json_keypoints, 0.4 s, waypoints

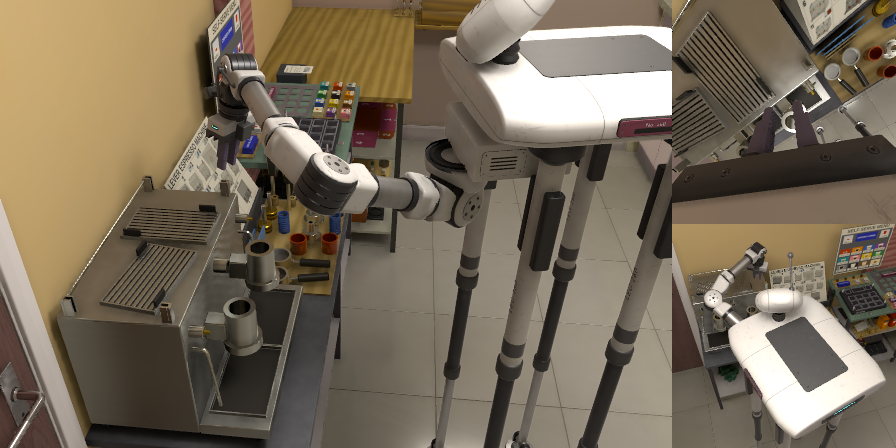R 713 -183 472, 21 -5 -98, -64 -76 -10, 23. Base. Camera 651 1141 1211, -11 -81 -57, -99 14 0
{"arm": {"points": [687.8, -177.2, 589.2, 726.5, -166.8, 474.1, 698.8, -199.5, 469.9]}, "base": [0.0, 0.0, 0.000]}

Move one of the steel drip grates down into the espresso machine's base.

{"arm": {"points": [733.3, -148.3, 525.2, 768.4, -134.6, 409.2, 757.7, -176.3, 409.1]}, "base": [-0.1, 0.1, 0.000]}
